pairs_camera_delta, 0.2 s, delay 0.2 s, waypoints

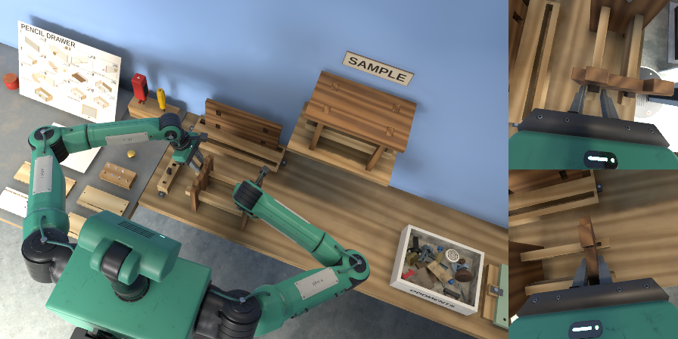R -4 90 1549, 7 7 100, 93 36 -9, 18. L -193 -16 1597, 37 58 73, -35 81 -47, 29. Base. Camera 1541, 9 -47 -88

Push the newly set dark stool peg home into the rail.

R: position x=-1 y=-1 z=-1 rotation rx=+0.3 ry=+0.0 rz=+0.1 grip=-18 | L: position x=+1 y=-4 z=-7 rotation rx=+1.2 ry=-2.9 rz=+1.6 | base forward=+0 left=+0 turn_left=+0.0
